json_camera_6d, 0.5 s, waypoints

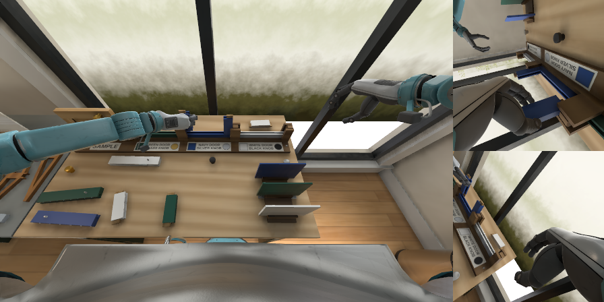R 345 -118 456, -8 39 92, -37 -87 33, 43, tips 15 18 124, 24 76 126, 7 76 125. L -164 -128 599, 0 -38 93, -100 1 0, 32, tips 15 -22 124, 24 -69 126, 6 -68 125. Base. Head 0 56. Camera 572, 0 -56 -83
{"right": {"position": [0.345, -0.118, 0.456], "rotation": [-0.925, 0.315, -0.212, -0.372, -0.866, 0.334], "gripper": 0.043, "thumb": [0.015, 0.018, 0.124], "index": [0.024, 0.076, 0.126], "middle": [0.007, 0.076, 0.125]}, "left": {"position": [-0.164, -0.128, 0.599], "rotation": [0.013, 0.927, 0.375, -1.000, 0.014, 0.002], "gripper": 0.032, "thumb": [0.015, -0.022, 0.124], "index": [0.024, -0.069, 0.126], "middle": [0.006, -0.068, 0.125]}, "base": [0.000, 0.000, 0.000], "head": [0.000, 0.978]}

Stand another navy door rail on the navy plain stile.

{"right": {"position": [0.345, -0.117, 0.456], "rotation": [-0.925, 0.315, -0.212, -0.372, -0.866, 0.334], "gripper": 0.043, "thumb": [0.015, 0.018, 0.124], "index": [0.024, 0.076, 0.126], "middle": [0.007, 0.076, 0.125]}, "left": {"position": [-0.166, -0.117, 0.617], "rotation": [0.013, 0.933, 0.359, -1.000, 0.014, 0.002], "gripper": 0.017, "thumb": [0.016, -0.039, 0.120], "index": [0.022, -0.059, 0.124], "middle": [0.006, -0.062, 0.123]}, "base": [0.000, 0.000, 0.000], "head": [0.000, 0.978]}
